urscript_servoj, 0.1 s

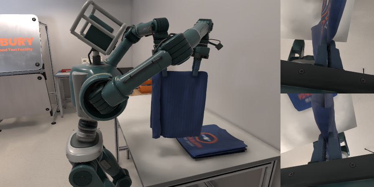R joints 127 20 -102 66 -52 109 54, 475 -119 434, -13 1 -99, -11 -99 0, 7. L joints 142 -3 -97 80 -44 90 75, 330 -104 436, 12 -1 -99, -10 -100 0, 4. Torso joints 421. Base. Camera 42 -878 581, 21 94 -28, 98 -22 -1
servoj([2.2176, 0.3490, -1.7865, 1.1498, -0.9153, 1.9099, 0.9474]) # right
rq_move(239) # right
servoj([2.4758, -0.0533, -1.6852, 1.3896, -0.7739, 1.5682, 1.3021]) # left
rq_move(245) # left
set_torso([0.421])
set_base([0.000, 0.000, 0.0000])

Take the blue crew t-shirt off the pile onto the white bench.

servoj([2.2184, 0.3455, -1.7858, 1.1487, -0.9149, 1.9109, 0.9479]) # right
rq_move(245) # right
servoj([2.4774, -0.0481, -1.6847, 1.3951, -0.7734, 1.5673, 1.3043]) # left
rq_move(255) # left
set_base([-0.001, 0.006, 0.0037])
